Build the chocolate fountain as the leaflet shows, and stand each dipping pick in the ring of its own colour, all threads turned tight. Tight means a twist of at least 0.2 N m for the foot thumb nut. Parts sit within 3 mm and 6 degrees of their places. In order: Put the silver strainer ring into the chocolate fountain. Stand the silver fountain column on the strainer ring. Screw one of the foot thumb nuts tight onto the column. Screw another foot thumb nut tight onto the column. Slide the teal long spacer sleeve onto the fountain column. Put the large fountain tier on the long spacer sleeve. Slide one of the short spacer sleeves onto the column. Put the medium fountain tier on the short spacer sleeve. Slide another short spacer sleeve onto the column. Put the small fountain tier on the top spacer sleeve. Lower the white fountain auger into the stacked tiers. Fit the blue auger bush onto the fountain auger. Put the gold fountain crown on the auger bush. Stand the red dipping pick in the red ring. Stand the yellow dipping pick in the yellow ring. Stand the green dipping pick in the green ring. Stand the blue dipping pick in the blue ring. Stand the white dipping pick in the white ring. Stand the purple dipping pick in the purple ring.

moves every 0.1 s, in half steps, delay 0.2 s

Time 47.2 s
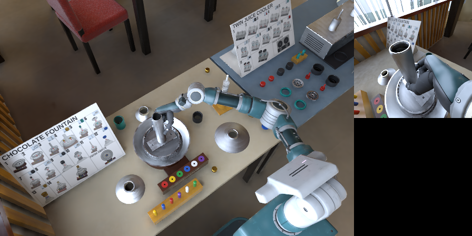C559 R481756388473572436409502541020t515522624i516569625m506545562r490543556l478542551e596733390

R501506498501494498500
R505504497501512498500
R507504496501524498500
R507504496501528498500e538492507
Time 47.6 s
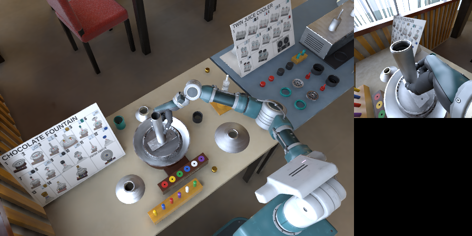C559 R481756388479572434405502532020t518522624i515569625m506545562r490543556l478542551e592734389

R506504495500524500500
R504504499500516500500
R502506501501506498500
R499506502501492498500
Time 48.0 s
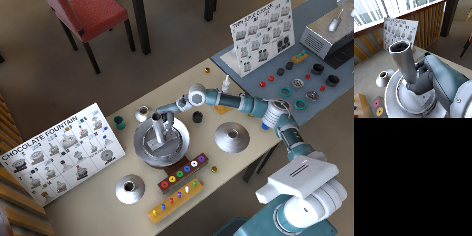C559 R481756388468572438412502547020t514522624i516569625m506545562r490543556l478542551e599732390

R499506502501480498500
hold
hold
R502504499500498500500
